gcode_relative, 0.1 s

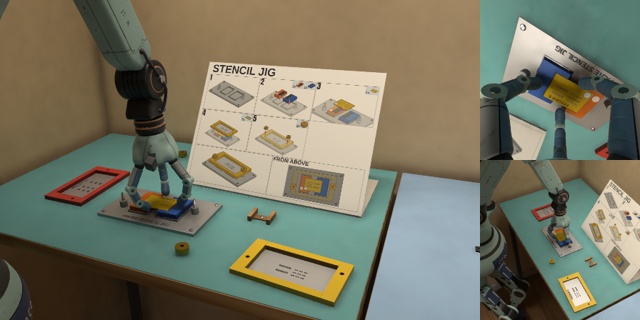R 334 163 31, 8 -5 -100, -70 71 -9, 63, tips 0 -39 141, 34 20 141, -34 20 141. Base. Camera 187 -675 457, 33 87 -38, 93 -36 -2

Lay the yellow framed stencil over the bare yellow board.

G91 G1 X2.2 Y-4.9 Z10.2 A0.0 B0.0 C-1.5 S70.6
M100 (thumb) 0.0 -2.5 2.4
M100 (index) 1.2 0.8 1.3
M100 (middle) -1.7 0.4 1.7
